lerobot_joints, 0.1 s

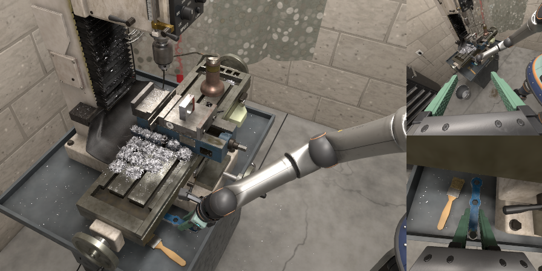R joints 19 36 -25 69 13 -60 -120, 503 -463 772, 36 -37 -86, -68 -73 2, 20. L joints 72 34 -31 115 -79 83 -18, 389 28 1302, 13 -83 -55, -98 -2 -21, 80. Torso joints 443. Camera 631 92 1755, -22 -65 -73, -95 31 1
{"right_j1.pos": 18.9, "right_j2.pos": 35.8, "right_j3.pos": -25.1, "right_j4.pos": 69.0, "right_j5.pos": 12.9, "right_j6.pos": -60.0, "right_j7.pos": -120.2, "right_grip.pos": 25, "left_j1.pos": 71.9, "left_j2.pos": 34.1, "left_j3.pos": -31.4, "left_j4.pos": 114.6, "left_j5.pos": -79.2, "left_j6.pos": 82.9, "left_j7.pos": -18.4, "left_grip.pos": 100, "t1.pos": 443.0}

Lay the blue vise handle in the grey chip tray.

{"right_j1.pos": 20.0, "right_j2.pos": 34.6, "right_j3.pos": -25.4, "right_j4.pos": 64.7, "right_j5.pos": 14.1, "right_j6.pos": -57.7, "right_j7.pos": -121.2, "right_grip.pos": 1, "left_j1.pos": 71.9, "left_j2.pos": 34.1, "left_j3.pos": -31.4, "left_j4.pos": 114.6, "left_j5.pos": -79.2, "left_j6.pos": 82.9, "left_j7.pos": -18.4, "left_grip.pos": 100, "t1.pos": 443.0}
